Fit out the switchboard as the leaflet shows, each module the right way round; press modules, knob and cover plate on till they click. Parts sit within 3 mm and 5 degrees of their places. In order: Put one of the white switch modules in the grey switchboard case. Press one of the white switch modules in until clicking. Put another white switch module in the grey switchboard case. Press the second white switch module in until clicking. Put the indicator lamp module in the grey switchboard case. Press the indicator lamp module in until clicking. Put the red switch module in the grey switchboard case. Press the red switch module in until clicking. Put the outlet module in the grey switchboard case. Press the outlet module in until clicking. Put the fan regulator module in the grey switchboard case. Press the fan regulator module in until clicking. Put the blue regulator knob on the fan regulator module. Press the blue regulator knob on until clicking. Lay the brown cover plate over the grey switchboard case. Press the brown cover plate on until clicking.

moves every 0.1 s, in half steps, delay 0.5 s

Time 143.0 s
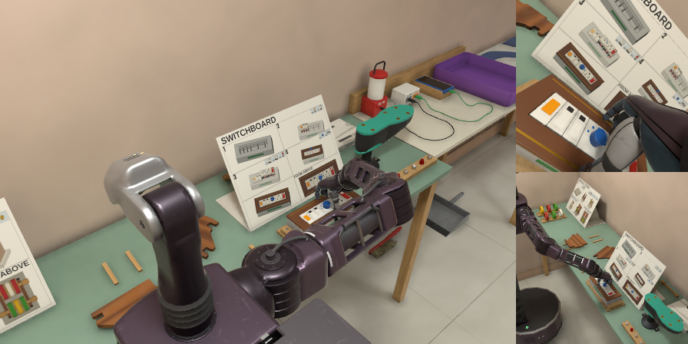C537 R543716494500600501445500584048t511498604i512581604m505537562r492533556l482533549e559645415

R499512496
R499502496t503496500
R499480496500498502500t502494499
R499456494i500501500
R504438487t499499500
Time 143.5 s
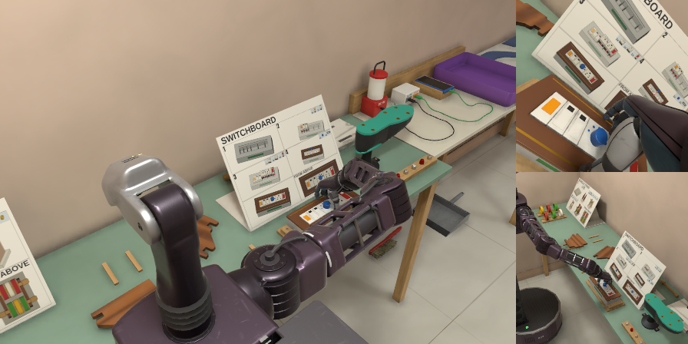C537 R543716494500600500445500584048t512498604i512582604m505537562r492533556l482533549e558645416

R510432479
R514434476t499501500
R514442476t499501500
R511456482
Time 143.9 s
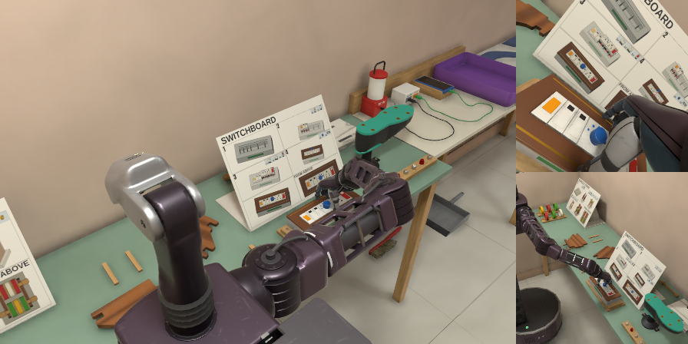C537 R544715494500600499445501583052t514496604i513583605m505537562r492533556l482533549e559645414

R506472487
R503486492
hold
hold
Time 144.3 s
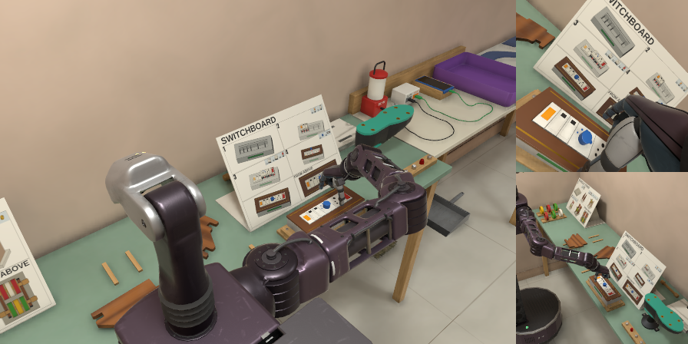C537 R546702490500600500445500583053t513495604i513584605m505537562r492533556l482533549e564643408

hold
hold
hold
R496500499
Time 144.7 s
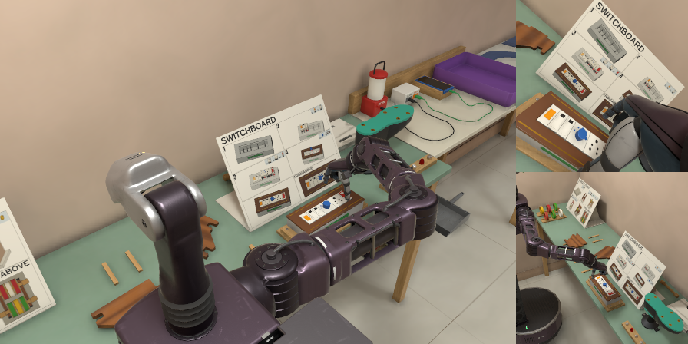C537 R548695487500600500445500583052t513495604i513584605m505537562r492533556l482533549e567642404

hold
R498500500
hold
hold
